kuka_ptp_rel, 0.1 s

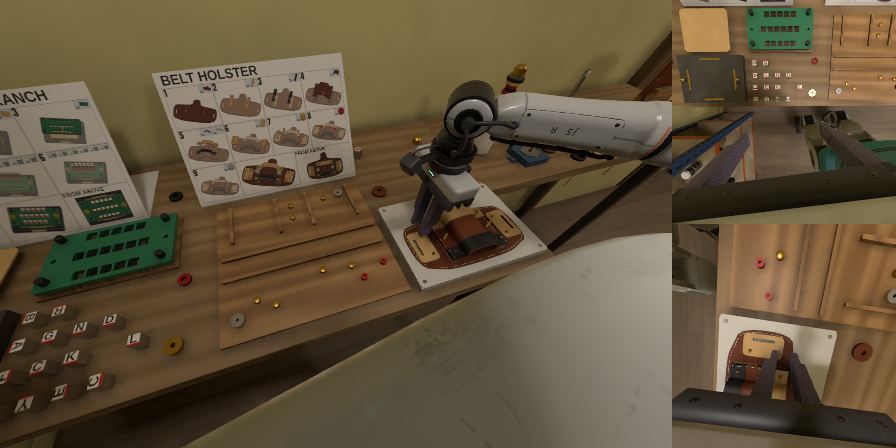R joints 74 77 -80 121 -96 87 -39, 365 -348 39, 0 0 -100, 99 -13 0, 23. L joints 142 68 -100 118 126 -114 56, 299 310 314, 0 0 -100, 0 -100 0, 128. Torso joints 370. Base. Head -25 52. Camera 137 -31 474, 56 -27 -79, -43 -90 0

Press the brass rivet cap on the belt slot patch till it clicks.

R: PTP_REL {A1 -0.31, A2 -0.12, A3 -0.17, A4 -0.20, A5 -0.28, A6 -0.36, A7 -0.05}
R: GRIP(22.8)
L: PTP_REL {A1 -0.04, A2 -0.09, A3 -0.02, A4 -0.08, A5 -0.02, A6 0.03, A7 -0.02}
